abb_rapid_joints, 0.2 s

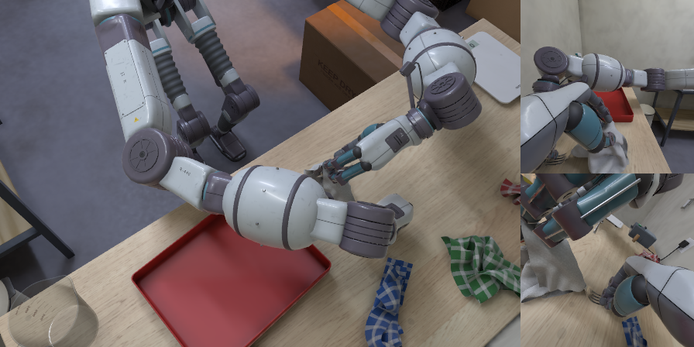R joints 112 21 -60 60 97 -84 -57, 904 -35 870, 1 1 -100, -4 100 1, 0, tips 16 56 151, 30 55 152, 4 65 154. L joints 106 28 -53 82 115 -76 -12, 753 -45 976, -47 -37 -80, -36 91 -21, 22, tips 21 -37 153, 30 -79 154, 6 -79 154. Torso joints 278. Base. Camera 1069 -467 1790, -41 29 -87, 58 82 0
T_ROB_R: MoveAbsJ [112.5,20.9,-59.7,59.8,97.2,-84.3,-57.5], vmax, fine, tool0;
T_ROB_R: g_MoveTo 0.0;
T_ROB_R: Set_thumb [15.7,55.9,151.3];
T_ROB_R: Set_index [30.4,54.6,151.7];
T_ROB_R: Set_middle [4.2,64.8,154.4];
T_ROB_L: MoveAbsJ [106.2,27.9,-53.3,82.4,114.9,-76.5,-11.6], vmax, fine, tool0;
T_ROB_L: g_MoveTo 21.6;
T_ROB_L: Set_thumb [21.3,-37.1,153.4];
T_ROB_L: Set_index [29.6,-78.8,154.5];
T_ROB_L: Set_middle [5.7,-79.4,154.4];
Set_torso [278.5];
Set_base [0.0,0.0,0.0];

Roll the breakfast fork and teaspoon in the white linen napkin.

T_ROB_R: MoveAbsJ [112.1,20.7,-59.9,59.1,97.0,-84.1,-58.0], vmax, fine, tool0;
T_ROB_R: Set_thumb [25.2,85.3,137.3];
T_ROB_R: Set_index [28.1,41.1,144.5];
T_ROB_R: Set_middle [6.4,52.6,148.6];
T_ROB_L: MoveAbsJ [106.2,27.9,-53.2,82.2,115.0,-76.7,-11.8], vmax, fine, tool0;
T_ROB_L: g_MoveTo 22.0;
T_ROB_L: Set_thumb [21.3,-36.7,153.4];
T_ROB_L: Set_index [29.7,-78.4,154.2];
T_ROB_L: Set_middle [5.8,-80.1,154.2];
